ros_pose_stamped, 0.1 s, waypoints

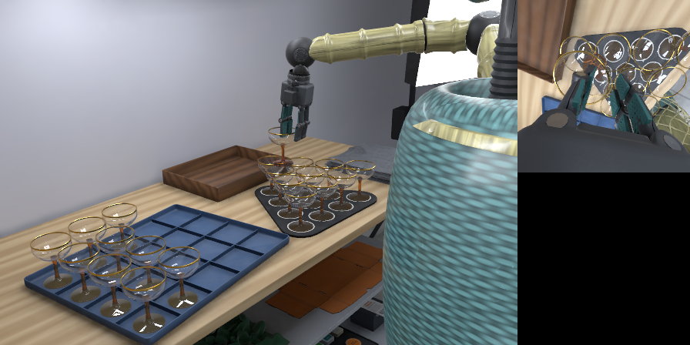R 762 -373 217, 12 2 -99, -98 -15 -12, 36. Camera -215 770 631, 66 -67 -34, -72 -69 -3
pose: {position: {x: 0.7623, y: -0.3735, z: 0.2171}, orientation: {x: -0.758, y: 0.650, z: -0.038, w: 0.047}}
gripper: {position: 0.0361}

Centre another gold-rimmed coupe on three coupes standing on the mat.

pose: {position: {x: 0.7619, y: -0.3733, z: 0.2180}, orientation: {x: -0.758, y: 0.650, z: -0.037, w: 0.047}}
gripper: {position: 0.0389}
